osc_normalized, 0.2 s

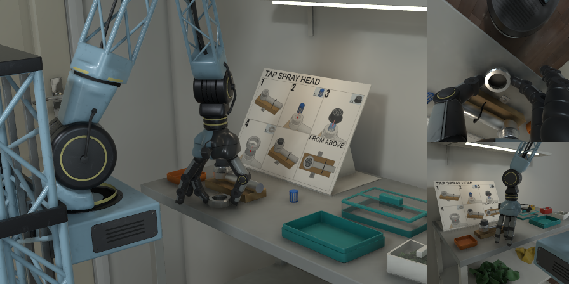R 458 114 26, 0 0 -100, -61 79 0, 53, tips 0 -40 176, 30 95 176, 0 36 178, -30 95 176. Camera -428 -1311 628, 51 82 -27, 84 -54 -5

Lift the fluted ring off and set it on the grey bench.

[0.000, -0.002, -0.014, 0.000, 0.000, 0.000, 0.33, 0.000, -0.056, 0.006, 0.000, 0.000, 0.000, 0.000, 0.082, 0.019, 0.000, 0.000, 0.000]
